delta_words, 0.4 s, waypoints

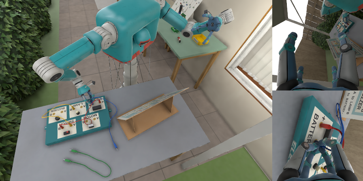R -298 828 510, 47 70 -53, -16 -52 -84, 2, tips 0 -2 120, 13 0 121, 0 13 121, -6 0 123. L 390 390 721, -79 7 -61, -53 42 74, 126, tips 0 73 123, 73 0 123, 0 -73 123, -73 0 123. Base. Camera 880, 2 80 60, 100 -3 0

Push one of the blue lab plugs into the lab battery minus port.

R left 1 tipaway 1 open 1t500498500i502500500m500502500r498500500 L left 1 near 1 tipaway 0 B500500500
